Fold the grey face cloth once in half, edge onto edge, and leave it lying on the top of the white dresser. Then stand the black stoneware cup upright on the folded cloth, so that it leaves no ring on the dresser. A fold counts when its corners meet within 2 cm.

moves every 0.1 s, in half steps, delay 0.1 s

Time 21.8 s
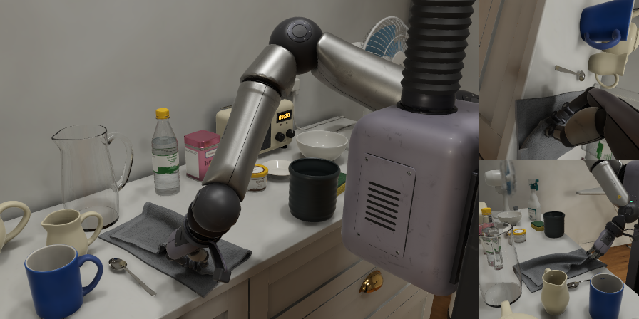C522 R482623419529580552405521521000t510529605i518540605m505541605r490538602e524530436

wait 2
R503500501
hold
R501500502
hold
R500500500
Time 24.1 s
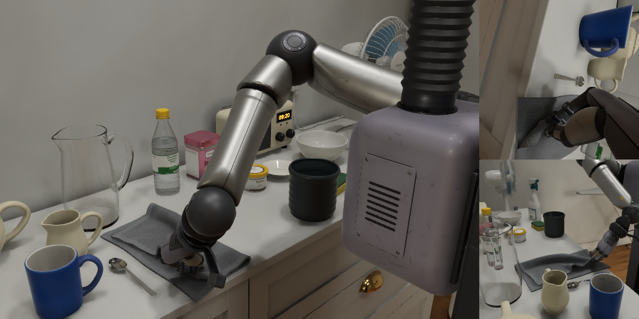C522 R480623416529580552405521521000t511531604i522541605m504545605r489545604e523535438

Rt502475500i497529500m499524500r500524500
Rt501477500i498521498r502512498
Rt500490499i498509498m499508499r502506498
hold
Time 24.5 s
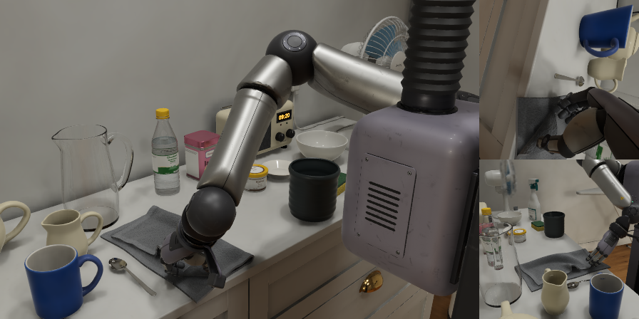C522 R480623416529580552405521521048t513508605i519569605m503568605r489568603e523535438

Rm500502500
Rr500501500
Rt500501500
R498490501e503500508
R497476502499502503500e508500519
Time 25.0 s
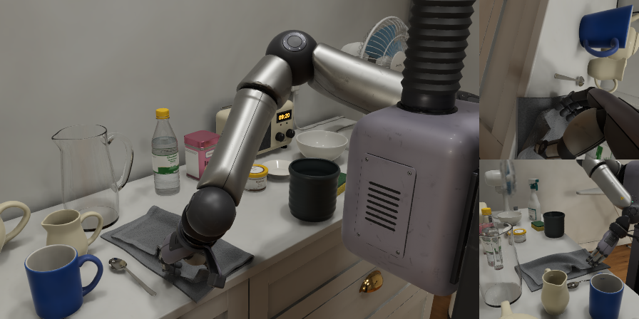C522 R480623416529580552405521521051t513508604i518571605m503571605r490571602e523535438

R492454506496506505500e517496532
R486436512493510507500e525484536
R480428523487516513500e532476541
R474430537483524521500
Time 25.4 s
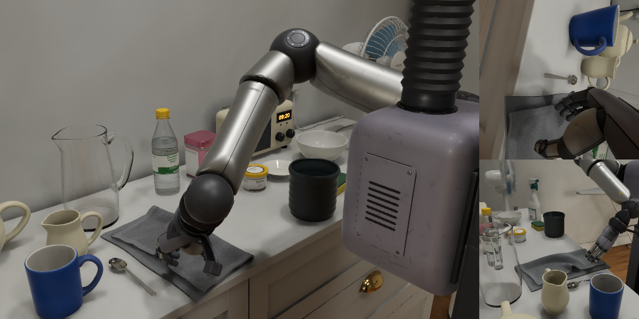C522 R479615417529582549405519524050t513508604i518571605m503571605r490571602e527533444

R474448547478528525500e541474542
R474464554477532527500
R474482558477532527500
R472492562477532527500
